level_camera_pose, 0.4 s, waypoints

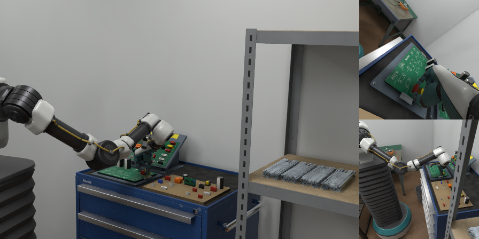R -140 562 1871, 5 98 17, -82 -6 57, 11, tips 15 30 124, 16 67 125, 6 45 64, -10 42 58, -21 41 52. Base. Camera 590, 0 18 98, 100 -3 0
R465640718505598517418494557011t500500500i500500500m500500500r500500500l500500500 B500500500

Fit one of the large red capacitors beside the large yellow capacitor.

R465641718505598517418495557000t500506499i500495498l501500501
